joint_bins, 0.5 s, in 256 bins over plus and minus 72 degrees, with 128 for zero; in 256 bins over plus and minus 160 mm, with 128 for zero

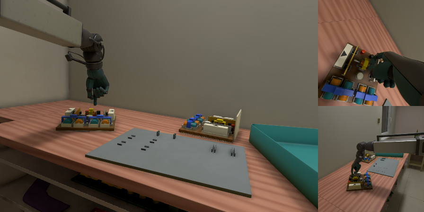R joints 12 84 238 2 -67 -13, 781 -142 96, -35 -3 -94, 94 -1 -35, 0, tips 33 78 94, 29 111 115, 5 29 74, -8 26 69, -19 29 64. Torso joints 703. Base. Camera -6 -466 244, 98 7 -18, 8 -99 6

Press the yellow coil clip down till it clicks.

128 128 106 128 128 128 0 128 128 128 128 128 128 128 128 128 128 128 128 128 128 128 128 128 128 128
